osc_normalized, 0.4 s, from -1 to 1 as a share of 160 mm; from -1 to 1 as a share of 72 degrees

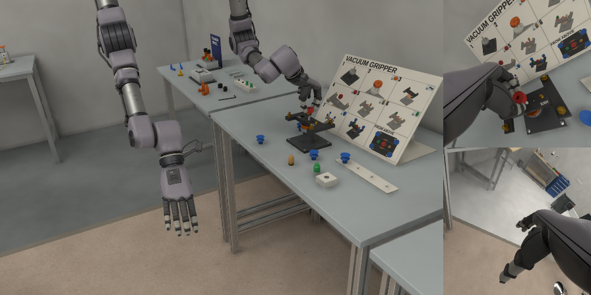R 615 -96 43, 0 0 -100, 100 0 0, 96, tips 15 -12 123, 26 105 124, 5 106 125, -16 106 122, -40 102 103. L 281 410 141, 0 0 -100, 34 -94 0, 24, tips 14 -27 124, 22 -66 126, 5 -66 125, -12 -43 56, -28 -40 51. Base. Camera 1408 -143 640, -87 17 -46, 23 97 -8

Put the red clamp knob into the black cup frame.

[0.000, 0.000, 0.000, 0.000, 0.000, 0.000, -1.00, 0.000, 0.000, 0.000, 0.000, 0.000, 0.000, 0.000, 0.000, 0.000, 0.000, 0.000, 0.000, 0.000, 0.000, 0.000, 0.001, -0.001, -0.023, 0.010, 0.024, 0.000, 0.82, 0.000, 0.000, 0.000, 0.000, 0.000, 0.000, 0.000, 0.000, 0.000, 0.000, 0.000, 0.000, 0.000, 0.000, 0.000, 0.000, 0.000, 0.000]
